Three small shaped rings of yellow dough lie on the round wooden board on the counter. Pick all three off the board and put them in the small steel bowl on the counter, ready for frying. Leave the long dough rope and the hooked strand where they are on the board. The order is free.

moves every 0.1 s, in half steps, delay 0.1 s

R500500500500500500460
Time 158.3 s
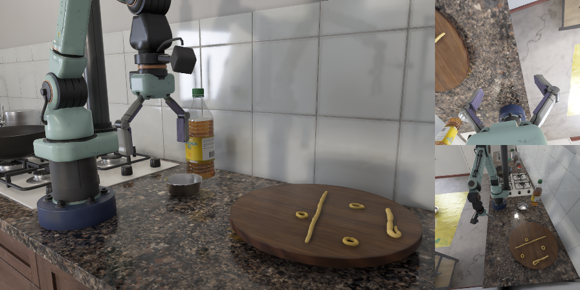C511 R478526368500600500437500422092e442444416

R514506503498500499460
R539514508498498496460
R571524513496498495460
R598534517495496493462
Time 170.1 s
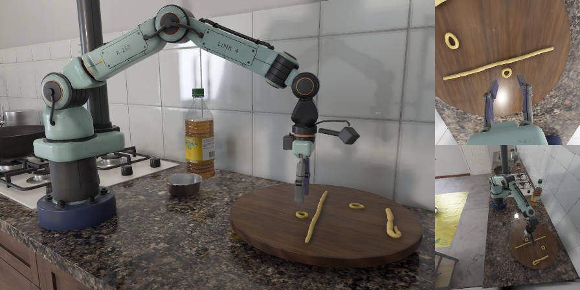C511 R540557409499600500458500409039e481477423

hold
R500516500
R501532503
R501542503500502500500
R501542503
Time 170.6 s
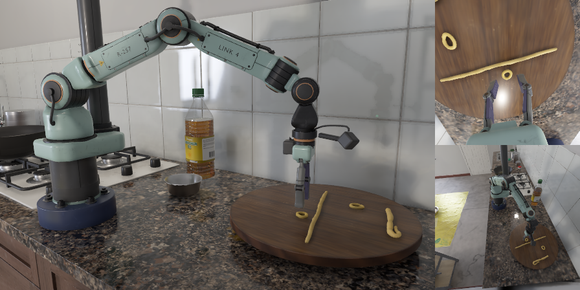C511 R540561409500600500458500409039e481479423

R500532500
R500522500500500500482
hold
R500504500500498500500
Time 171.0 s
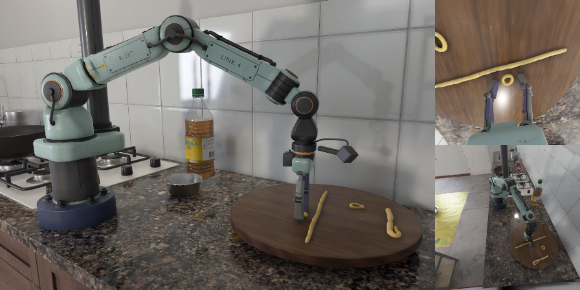C511 R540566409500600500458500409037e482482423

hold
hold
hold
R499482502
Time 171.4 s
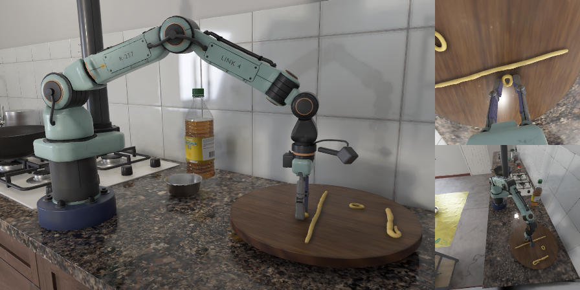C511 R540566409500600500458500409021e482482423

R496466502
R492450509
R488448514
R489462512
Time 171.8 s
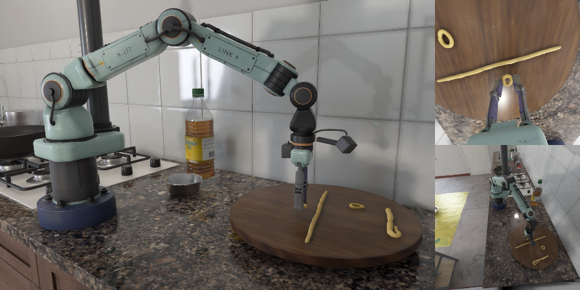C511 R539560410500600500458500409021e481479423

R492480507
hold
hold
hold
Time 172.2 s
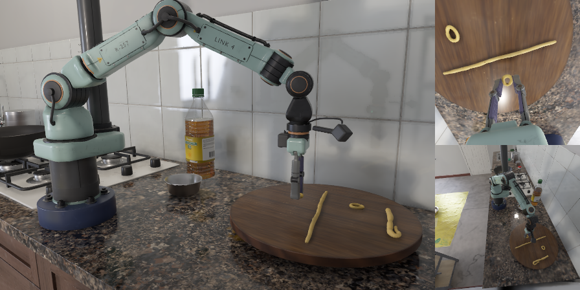C511 R538557411500600500458500409021e479474424

R481496521500494500500
R460490546500488500500
R436484572500480500500
R423482587500478500500
R416482595500476500500
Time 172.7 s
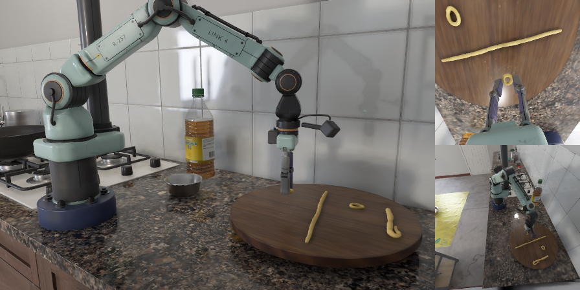C511 R532555418500600500464500407021e476468427

R412484597500476500500e449434549
R410486596500474500500
R409490598500474500500
R412492597500474500500
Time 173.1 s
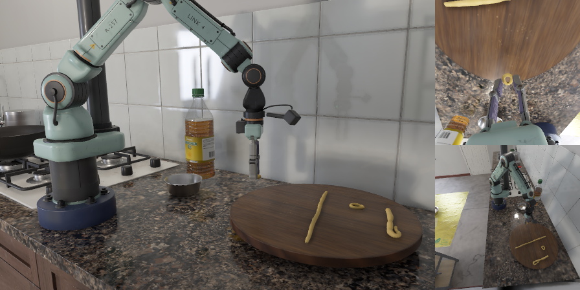C511 R517552434500600500478500402021e467456435

R412496597502474501500
R412500597501476503500
R412506597501476503500
R412514597500476500500
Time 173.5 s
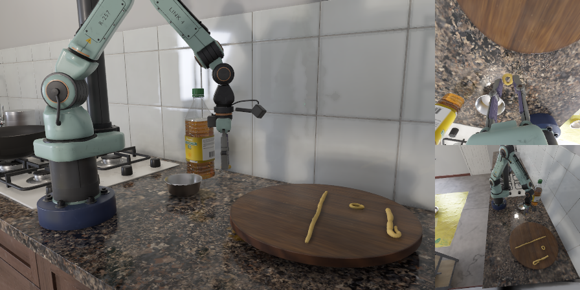C511 R501551451500600500493500400021e459449442

R413522596500474500500
R419534590500474500500
R427542580500476500500
R447548557502484501500
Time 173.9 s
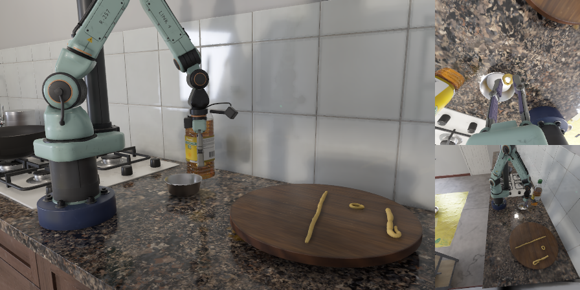C511 R486555468500600500509500400021e456447449

R466546536502490501500
R486532517
R494516506500498500500
hold
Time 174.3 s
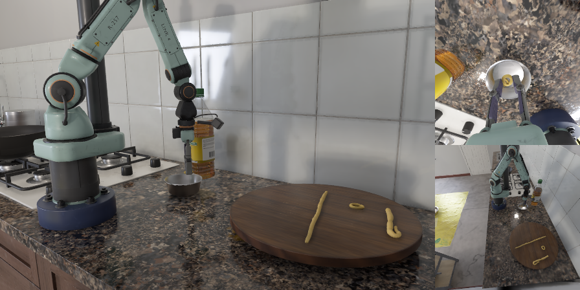C511 R478563476500600500517500401021e460451454

hold
hold
R500520500
R500540500
R500552500
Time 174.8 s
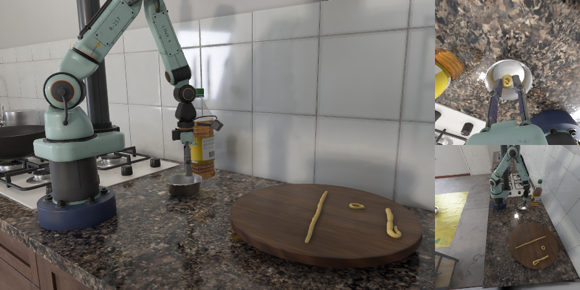C511 R478564476500600500517500401021e461452455

R500552500
R500542500
R500530500500500500509
hold
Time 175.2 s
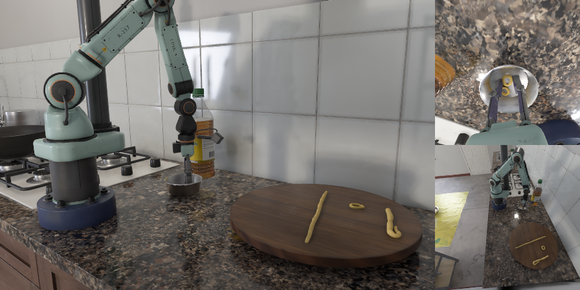C511 R478573476500600500517500401021e467458457

R500506500
hold
hold
hold
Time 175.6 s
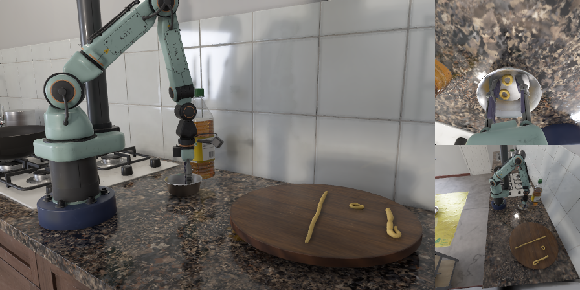C511 R478575476500600500517500401030e469460458

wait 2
R500476500
R503450499
R508418493
R521402487501500498500
R546408468501502494500
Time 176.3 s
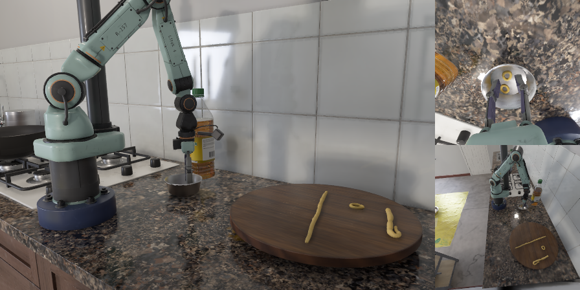C511 R479567475500600500517500401030e464454456

R574428450500504491510
R594452436500506488500
R601470431500506488500
R605480429501504487500
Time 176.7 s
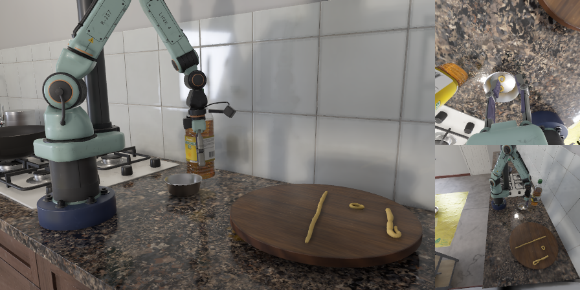C511 R490554468505600501515500401035e456447449

R608486428501504487500
R609490426501504487500
R609492426501506487500
R606494427501506487500
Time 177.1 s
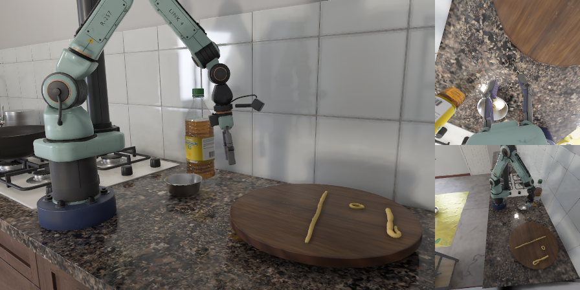C511 R509551456512599501512500401040e460449443

R606496427501504487500
R608498428501504487500
R609500426501504487500
R608502428502506485500
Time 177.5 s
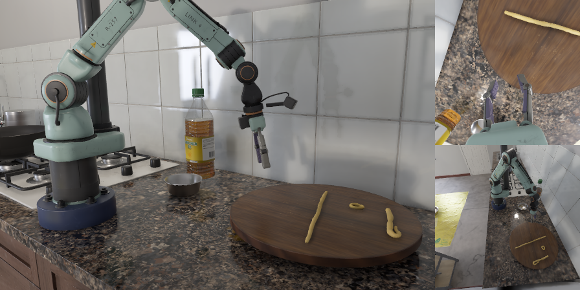C511 R528550444520598501509500400040e467455439

R608504428500506484500
R608506428501504487500
R607510430501504487500
R601518431501504487500
